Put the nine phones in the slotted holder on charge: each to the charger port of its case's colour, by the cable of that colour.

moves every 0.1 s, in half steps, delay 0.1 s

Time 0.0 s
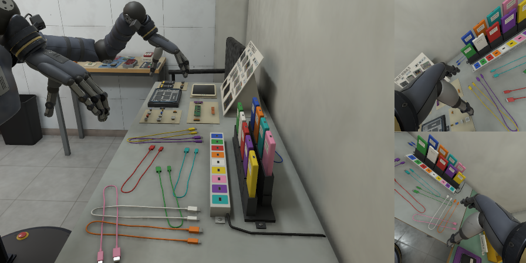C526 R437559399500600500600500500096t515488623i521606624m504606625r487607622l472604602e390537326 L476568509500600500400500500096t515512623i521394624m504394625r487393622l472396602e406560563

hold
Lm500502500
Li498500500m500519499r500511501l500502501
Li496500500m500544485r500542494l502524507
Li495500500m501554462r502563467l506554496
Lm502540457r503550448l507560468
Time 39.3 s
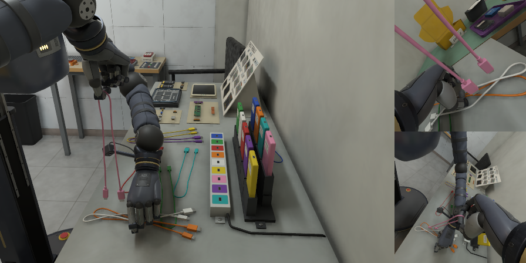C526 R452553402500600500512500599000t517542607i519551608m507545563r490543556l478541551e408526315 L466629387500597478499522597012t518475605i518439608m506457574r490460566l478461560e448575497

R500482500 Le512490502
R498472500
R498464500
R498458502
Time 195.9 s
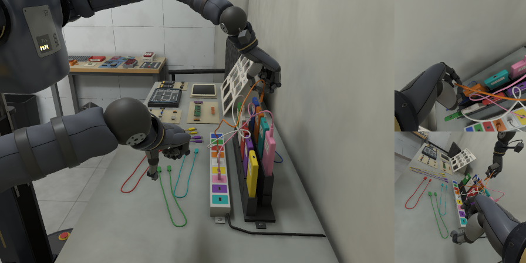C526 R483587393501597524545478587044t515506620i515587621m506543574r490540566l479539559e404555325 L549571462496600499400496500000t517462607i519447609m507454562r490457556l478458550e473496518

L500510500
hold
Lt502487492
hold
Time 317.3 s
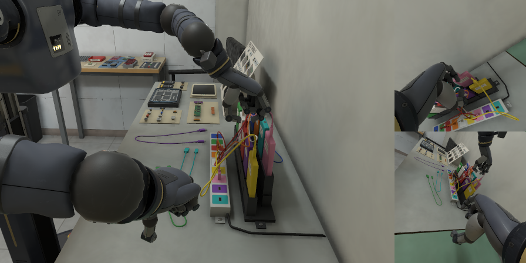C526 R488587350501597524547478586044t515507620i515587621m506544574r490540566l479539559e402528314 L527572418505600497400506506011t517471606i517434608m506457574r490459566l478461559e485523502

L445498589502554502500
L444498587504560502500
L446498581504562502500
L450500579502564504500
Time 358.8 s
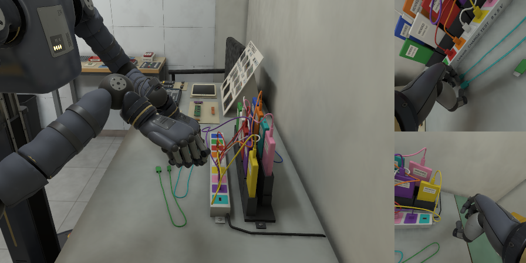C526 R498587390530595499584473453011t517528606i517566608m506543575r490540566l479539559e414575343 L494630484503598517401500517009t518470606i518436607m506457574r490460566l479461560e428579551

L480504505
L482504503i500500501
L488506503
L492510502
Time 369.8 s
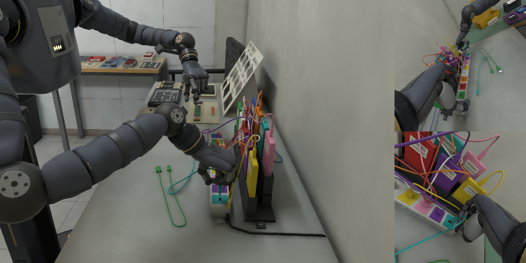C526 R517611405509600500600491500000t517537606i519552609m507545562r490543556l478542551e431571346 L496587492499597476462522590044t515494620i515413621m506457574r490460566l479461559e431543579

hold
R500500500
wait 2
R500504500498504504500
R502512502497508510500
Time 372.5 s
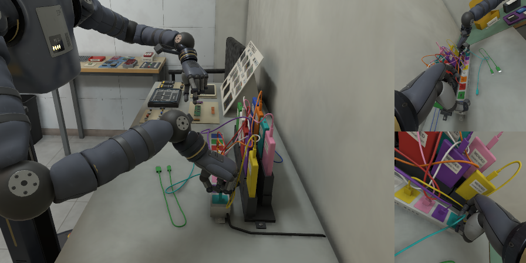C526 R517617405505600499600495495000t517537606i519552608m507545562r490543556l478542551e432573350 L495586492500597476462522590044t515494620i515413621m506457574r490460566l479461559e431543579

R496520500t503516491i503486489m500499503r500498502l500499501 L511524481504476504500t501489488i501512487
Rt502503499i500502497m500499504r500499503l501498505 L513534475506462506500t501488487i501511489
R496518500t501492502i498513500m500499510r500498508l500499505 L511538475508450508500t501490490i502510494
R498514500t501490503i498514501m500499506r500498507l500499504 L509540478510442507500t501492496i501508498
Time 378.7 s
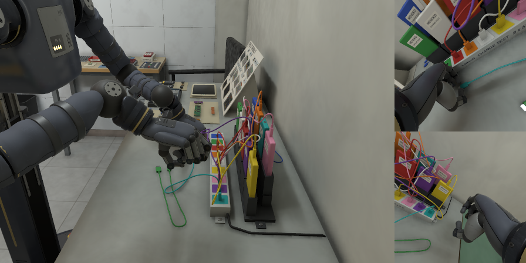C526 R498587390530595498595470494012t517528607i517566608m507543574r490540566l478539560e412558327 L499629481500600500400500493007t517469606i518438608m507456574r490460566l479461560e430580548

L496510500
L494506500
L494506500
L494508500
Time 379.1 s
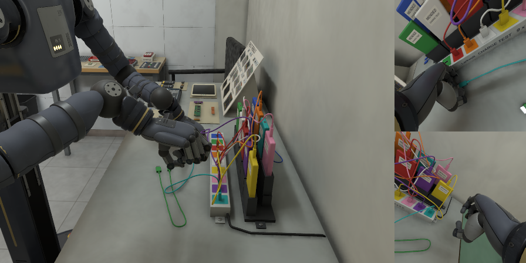C526 R498587390530595498595470494012t517528607i517566608m507543574r490540566l478539560e412558327 L498631481500600500400500490007t517469606i518438608m507456574r490460566l479461560e429581548

L496506500
hold
hold
Rt500499500i500501500 Lt500495500i500504501
hold
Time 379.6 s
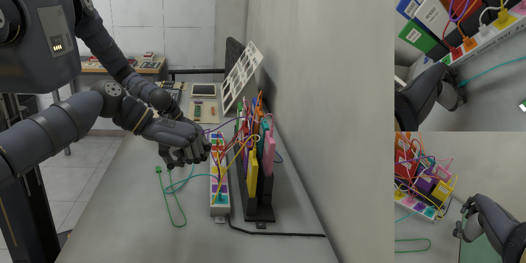C526 R498587390530595498595470494012t517528607i517566608m507543574r490540566l478539560e412558327 L497631481500600500400500490007t517469606i518438607m507456574r490460566l479461560e429581548

Li500504500
Lt500501500i500501500
Lt501496497i501506497m500500498r500500498l500500499
Lt502489493i503512493m500500497r500500497l500500497
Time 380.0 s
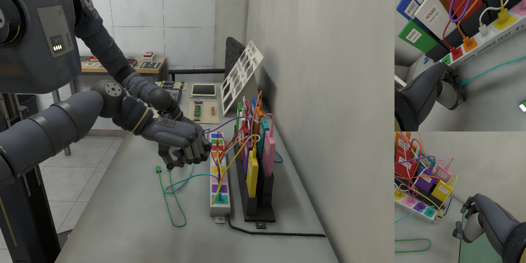C526 R498587390530595498595470494013t517527607i517567608m507543574r490540566l478539560e412558327 L497631481500600500400500490002t517465606i518440608m507456574r490460566l479461560e429581548

Lt502484490i503516490m500500497r500500497l501500497
Lm500500497r500500497
R500498506500498500500 L498500500t501484491i501517491m500500497r500500497l501499498
R501496516498494498500 L498494500m500500497r500500497l501500498
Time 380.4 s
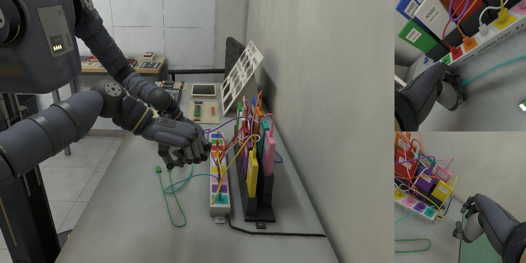C526 R498587390530595498595470494013t517527607i517567608m507543574r490540566l478539560e412558327 L497631481500600500400500490000t518464605i520441607m507456570r490460562l479461557e428581548

R504494530496492496500 L500484500i502517490m500500497r500500497l500500498
R510490540494488496500 L502474500i503517489m500500497r500499497l500500498e512492505
R515488547492484494500 L500466500500504500500
R513488549492480494500 L500460500500510500500t503484490m500500497r500499498l500499498
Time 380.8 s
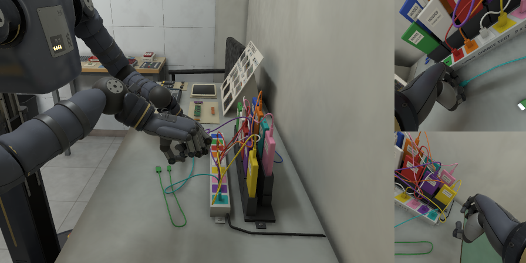C526 R499585396532595497595468503013t517527607i517567608m507543574r490540566l478539560e417562331 L497627481500600500400500490000t517464606i518442608m507456566r490459559l479460554e430580549

R509488552492478492500 L500458498500522500500
R505488552490476493500e529506517 L500458496498538500500
R503488552490476493500e529504517 L500460494496550500500m500499498r500499498l500499499
R501488550490476493500e527504517 L500462492494558500500
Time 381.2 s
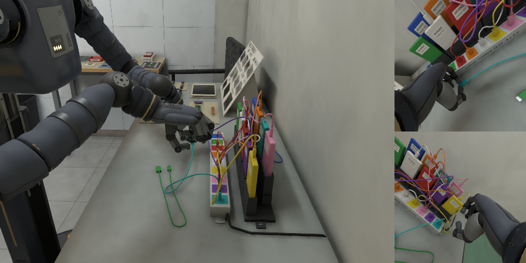C526 R501582407537593496591464520013t517527607i517567608m507543574r490540566l478539560e423564335 L497619481500600500401500511000t518464606i518442608m507456564r490459557l478459552e433574556

R499490550490476493500 L499464488490562503500
R499490548490474493500 L497464484486564503500r499499499l500500499
R497490548490474493500 L497466482482562503500
R495490548490474493500 L497470478478560503500
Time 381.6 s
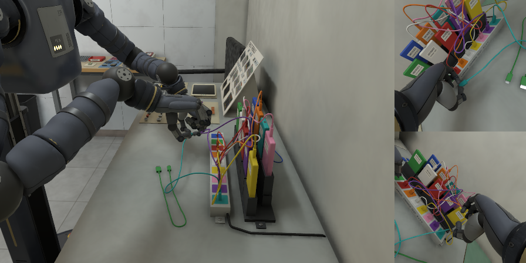C526 R501580418543590496583462539013t517527607i517567608m507543574r490540566l478539560e428565338 L496611478497600493416501554001t518464606i518442608m507455562r490458556l478458551e437563565

R491490549490476493500 L499472474472558505500
R490490547490476493500 L498474470464554510500
R488490547490474493500 L500476468457544514500
R484492547490474493500 L500480464451534519500
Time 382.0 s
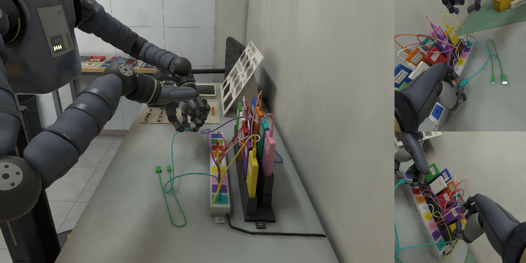C526 R500578428549587497572461557013t517527607i517567608m507543574r490540566l478539560e433565342 L495605471486596475443513581001t518464606i518442608m507455562r489457556l478459551e442557566

R483492549490476493500 L500482460445524523500
R481494549490476493500e527498519 L498484460443514527500
R477498549490476493500e523498517 L496486460444504531500
R472502546492478492500e517502517 L494486460446496535500
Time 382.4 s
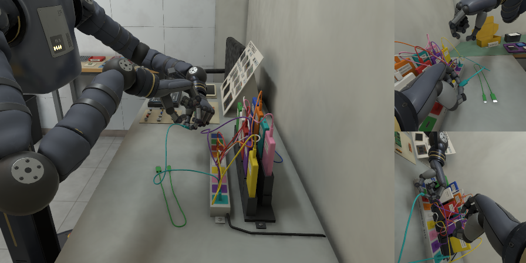C526 R496576439554584499559463572013t517527607i517567608m507543574r490540566l478539560e438565346 L494601462465576445451536580001t518464606i518442608m507455562r489457556l478459551e441567558

R468506540492480494500 L494488460452490535500
R465512528494484496500 L494490464460488530500
R473512519496488496500 L494492470469488524500t502482489i504518488r500499500
R485512515496492498500 L495494476479490519500
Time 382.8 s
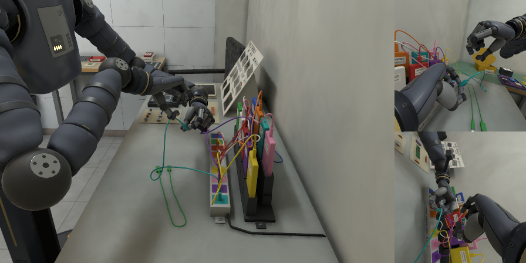C526 R490578446557582502547465581013t517527607i517567608m507543574r490540566l478539560e439567348 L493597453456544422437547562001t518464606i518442608m507455562r489457555l478459551e436577549

R495508512498494498500 L497494484489494511500
R500504506 L500498494494498504500
hold
hold
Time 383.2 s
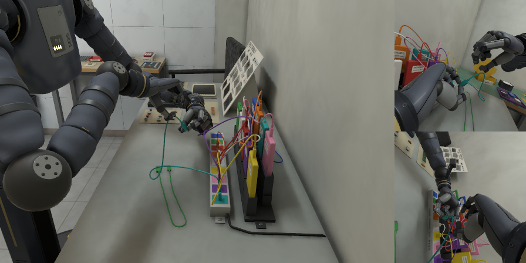C526 R489579448558581503543466583013t517527607i517567608m507543574r490540566l478539560e439567349 L493596451456534417431547556001t518464606i518442608m507455562r490457556l478459551e434580547

hold
R508512504500500504500t500505500i500495500
R515526509499498510500
R515538515499496510500i501495500
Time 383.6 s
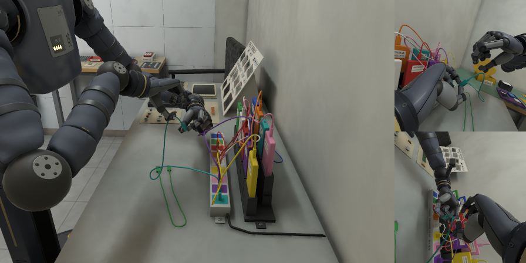C526 R490581449557582503544466583009t517530607i517565608m507543574r490540566l478539560e440567350 L493596451456534417431547556001t518464606i518442608m507455562r490457556l478459551e434580547

R511542517500496508500t500499499i500498499
R503538514t500505497i501494497m500500498r500500498l501501498
R499526510500498502500t500500499i500499499m499500500r500500499l501500500
R498514506t501505498i501493498m500500499r500500498l500500499
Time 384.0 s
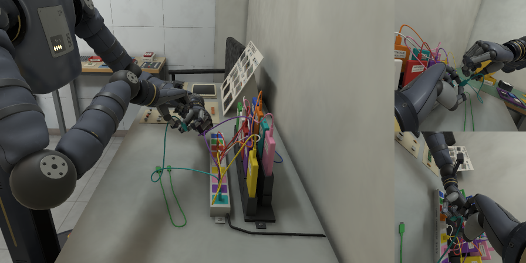C526 R491589452552585504544469584003t517533605i518559606m507543573r490540565l479539559e440570352 L493596451456534417431547556001t518464606i518442608m507455562r490457556l478459551e434580547

Rt500499502i499502502m500500502r500500501l500500501
Rm500500501
hold
Rt500499500i500502500
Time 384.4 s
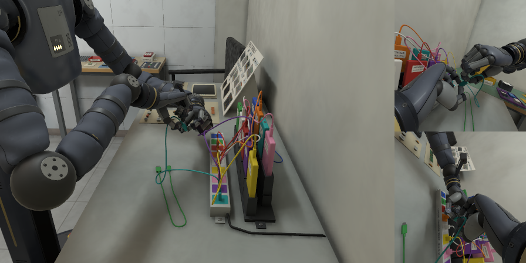C526 R491590452552585504544469585003t518534606i518560608m506543574r490540566l479539559e440570352 L493596451456534417431547556001t518464606i518442608m507455562r490457556l478459551e434580547

hold
hold
Rt500501500i500499500
R502500498t500505500i500495500
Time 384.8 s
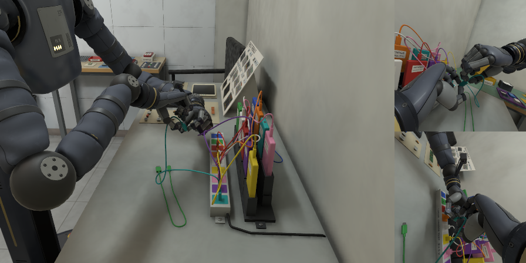C526 R491590452552585504544469585004t518533606i518561608m506543574r490540566l479539559e440570352 L493596451456534417431547556001t518464606i518442608m507455562r490457556l478459551e434580547

R504498498
Ri501495500
Rt500497500i501495500
Rt500496500i501495500
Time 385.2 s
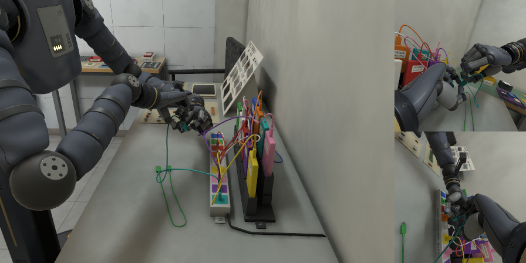C526 R492590452552585504544469585000t518537606i519556608m506543574r490540566l479539559e440569352 L493596451456534417431547556001t518464606i518442608m507455562r490457556l478459551e434580547

Rt500502498i500496498
Rt501515493i502488492m500500498r500500497l500500498
Rt503523486i504482485m500500497l501500497
Rt504524484i505480483m500500497r500500497
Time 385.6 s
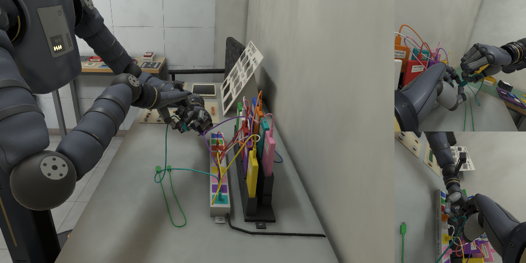C526 R492590452552585504544469585000t517537606i519553607m506543573r490540565l478539558e440569352 L493596451456534417431547556001t518464606i518442608m507455562r490457556l478459551e434580547

Ri505479483m500500497r500500497l501501497
Rm500500497r500500497
Rt503519487i504482486m500500497r500500497l500500498
Rt502516491i503485490m500500497r500500497l500500498
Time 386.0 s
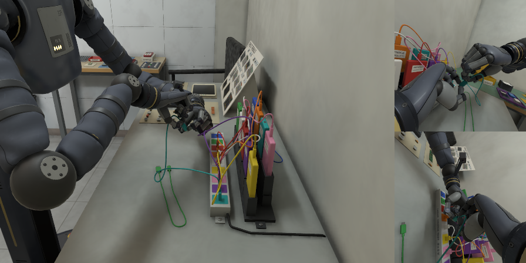C526 R492590452552585504544469585000t517538606i519553608m506543569r490540561l479540555e440569352 L493596451456534417431547556001t518464606i518442608m507455562r490457556l478459551e434580547

Rt502512494i503488493m500500497l500500498
Ri502488493m500500497r500501497l500501498
Rm500500497l500501498 Lt501483490i503516490m500500501
L498498498t499495503i500505502m500501504r500501502l501501503
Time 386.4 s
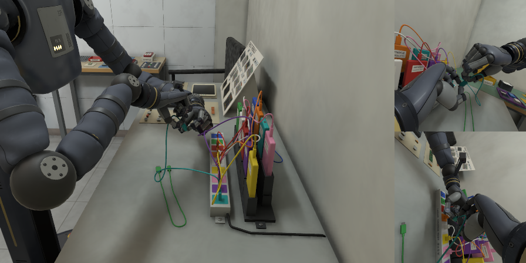C526 R492590452552585504544469585000t518538606i519553608m506543565r490541557l478541552e440569352 L493596451456534417431547556001t518464606i519442608m507455563r490457556l478459551e434580547

L498496500t498516512i497483511m500501506r500502506l501502507
Rt502513492i502487491m500501499r500501499l500501499 L502498504t497527512i496472511m500502508r500502509l501502505
R506494498t502514492i502486491 L509500512t496529509i497471508m500501508r500502507
R524482493t502512493i502488492m500501499r500502499 L522498529t497517503i499485502r500501505l500500502
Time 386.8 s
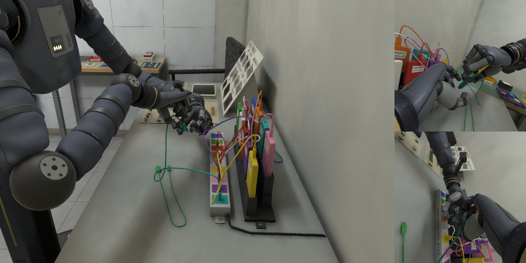C526 R492590452552585504544469585000t517538607i519553608m506544563r490542556l478542551e440569351 L493596452456534417431547556036t515488620i515417621m507457572r490459564l478461556e434579547

R543464486500504502500 L530496544i500496500r500500502
R563448481502512506500 L537494554t499501500
R575440478505524512500e547464512 L539492560506500496500l501500502
R579438478509538518500e554468529 L539488564515502487500
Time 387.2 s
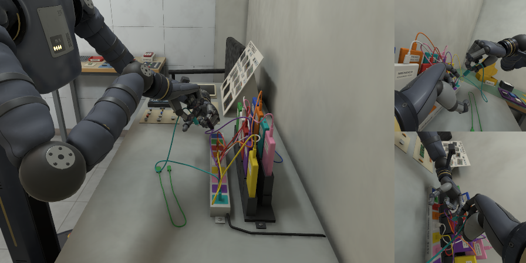C526 R506579447547588500556470578000t517538606i519553608m506545562r490543556l478542551e447563352 L502594464457537418432547557044t513494620i515413621m507457574r490460566l479461559e437576549

R577438480511548523500 L532486566527504479500t502500499
R573444482511552525500 L518482571538504468500e511442561
R573450482511554527500t502513492i503487491 L504478574546504462500t502500500e498430574
R573460482511556527500t502516490i503485489 L488478575548504459500
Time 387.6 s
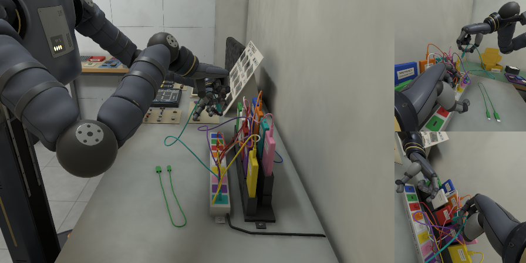C526 R520569443530595495582477552000t517538606i519553608m506545562r490543556l478542550e459558363 L505592478465564432443544570044t515494620i515413621m507457574r490460566l479461560e440565561

R577468482509556526500t503518488i504483487 L478478569548506461500
R585478482509554526500t504520486i505481485 L469480568548506461500
R589490483511552525500t504522484i505479483 L467482566544504462500
R587504483509544522500t505524482i506477481 L467484562538504468500
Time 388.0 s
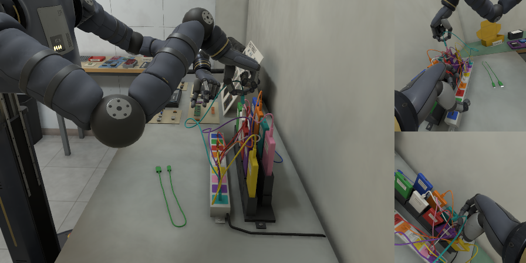C526 R536564440508600495599493514000t517538606i519553608m506545562r490543556l478542550e468551377 L501589494486590460457531585044t515494620i515413621m507457574r490460566l479461560e432550576

R573516486507534514500 L473486553531504476500
R552530489502520508500 L480490543521502483500
R530536492500510502500t505525482 L485494529511502489500
R512530495t505524482 L493496514
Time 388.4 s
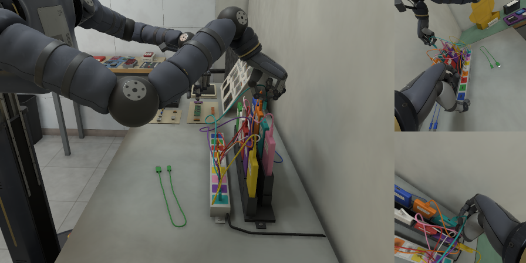C526 R547569438499600498600501497000t517538607i519553609m506545562r490543556l478542550e471548384 L497587504499597476462522590044t515494620i515413621m507457574r490460566l479461560e426540582

R502522500t504522484i505479483
R500512500t503518488i504482487m500501499r499501499
R500506500t502514492i503486491l500501499
Rt503513492i503487491
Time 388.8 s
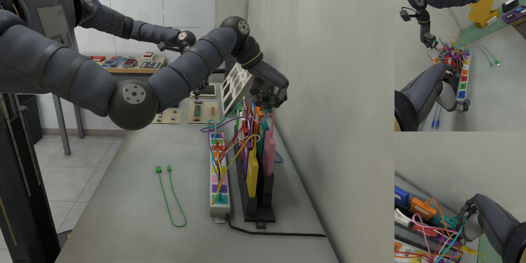C526 R548573438499600497600501497000t517538607i519553609m506545562r490544555l478542550e470550384 L496587504499597476463522590044t515494620i515413621m507457574r490460566l479461560e425539583

Rl501500500
hold
hold
R498504500496506498500
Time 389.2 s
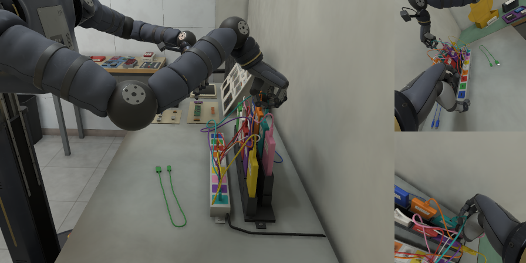C526 R548573438500600497600500496000t517538607i519553609m506546561r490544555l478542550e470550384 L496587504499597476463522590044t515494620i515413621m507457574r490460566l479461560e425539583

R496508502492512494500
R496510504
R498510502
R500512498
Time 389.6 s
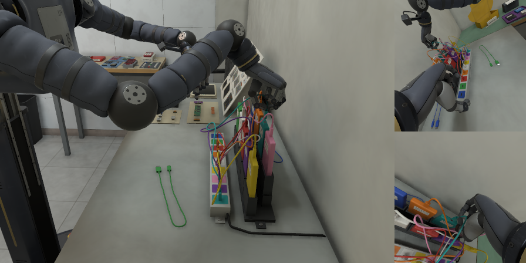C526 R547575438502600494600498491000t517538607i519553609m506546561r490544555l478542550e470551386 L496587504499597476463522590044t515494620i515413621m507457574r490460566l479461560e425539583

R500512498
R498512498
R498516500t502516491i503485490m500500501r500499501l500499501
R498516500t503518489i504483488
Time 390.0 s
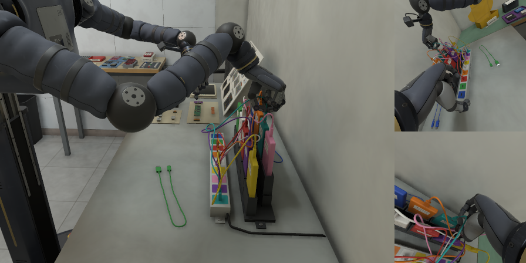C526 R547576438502600494600497491000t517538606i519553608m506546562r490543555l478542550e469552385 L496586504499597476463522590044t515494620i515413621m507457574r490460566l479461560e425539583

Rt503520487i504481486
Rt504522485i505479484
Rt504524483i505478482
R500516500t505525482i506477481
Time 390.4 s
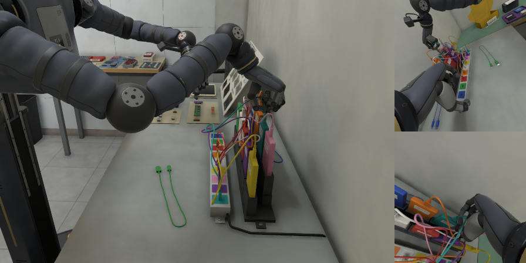C526 R547576438503600494600497491000t517538606i519553608m506546562r490543556l478541551e469552385 L496587504499597476463522590044t515494620i515413621m507457574r490460566l479461560e425539583

R500520500
R498524500
R498526500
hold
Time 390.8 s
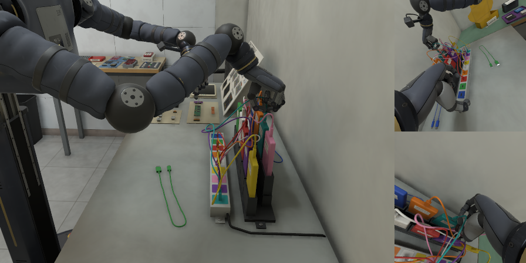C526 R547576438503600494600497491000t517538606i519553608m506546562r490543556l478541551e469552385 L496586504499597476463522590044t515494620i515413621m507457574r490460566l479461560e425539583

hold
hold
R498522494
R498526494e496504492
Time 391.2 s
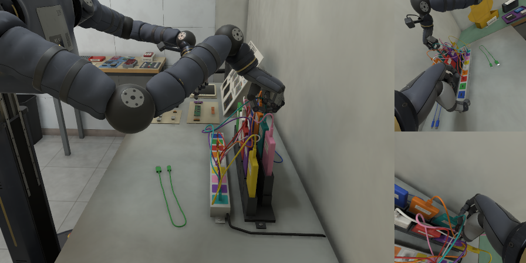C526 R547577438503600494600496492000t517538606i519553608m506546562r490543556l478541551e469552385 L496586504499597476463522590044t515494620i515413621m507457574r490460566l479461560e425539583

R498530494
R498528496
hold
hold
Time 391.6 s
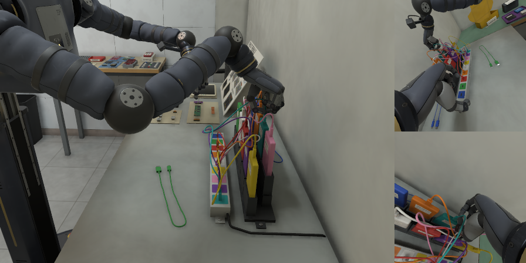C526 R547577438503600495600496491000t517538606i519553608m506546562r490543556l478541551e469552385 L496586504499597476463522590044t515494620i515413621m507457574r490460566l479461560e425539583

R498524496
R498522496t503517489i504485488m500499503r500499502l501500501
R500520496t501502497i500501497m500499504r500499504l501499503
Rt500490501i498513500m500499510r500498508l501498507
R498514496t500487503i498515501m500499505l500499504
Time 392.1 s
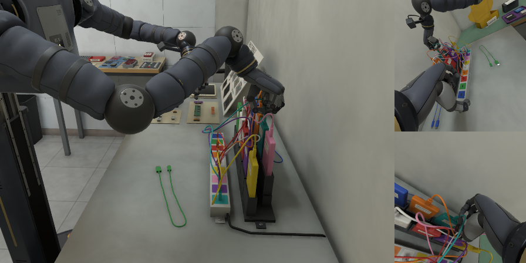C526 R547578438503600494600497491000t517538604i519554606m506544566r490542559l478541553e469552384 L496587504499597476463522590044t515494620i515413621m507457574r490460566l479461560e425539583

R498506498t500485505i498516503
R500494498t500487504i499505501m500500502r500500502l500500502
R500476496t500497499m500500504r500500502
R494462492t500502499i500498500
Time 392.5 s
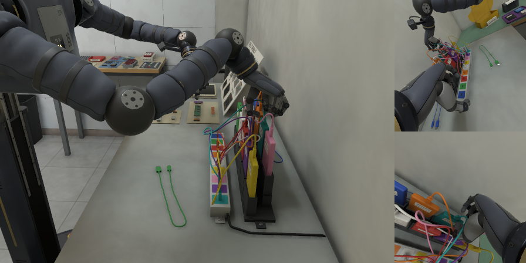C526 R547578437502600494600498491019t517523608i517569608m506544571r490540565l478540558e469552384 L496587504499597476463522590044t515494620i515413621m507457574r490460566l479461560e425539583

R489452489l501500501
R485446483t500502500
R475446479
R449464475500496500500
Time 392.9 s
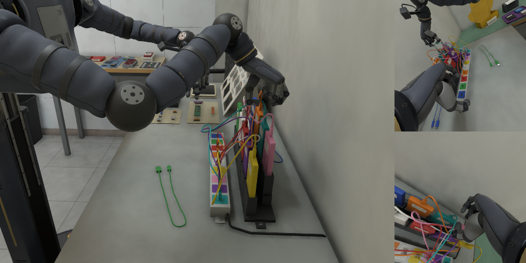C526 R544567435502600494600498491015t517526607i517568608m506544574r490540566l479540559e470549381 L496587504499597476463522590044t515494620i515413621m507457574r490460566l479461560e425539583

R424484468500490500500e477520439
R402496459502482502500e462528422
R389496452502476504500
R383496450502472504500
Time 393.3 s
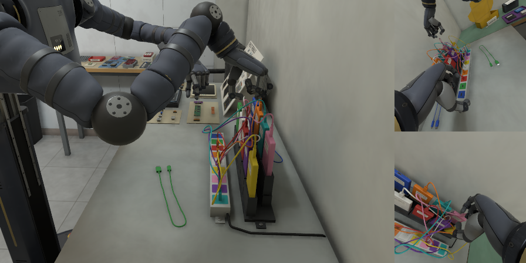C526 R527563428503600495600497501015t517526607i517568608m506544574r490540566l479540559e463554366 L496587504499597476463522590044t515494620i515413621m507457574r490460566l479461560e425539583

R383500450502470504500
R391510442502470504500
R402524431502468504500
R422542418502468504500
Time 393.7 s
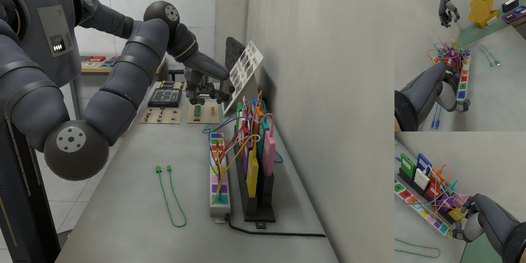C526 R504564416502600497598498522015t517526607i517568608m506544574r490540566l479540559e446559347 L496587504499597476463522590044t515494620i515413621m507457574r490460566l479461560e425539583

R439556407504468504500
R451564402504470504500
R459566404502474504500
R466560416502478502500
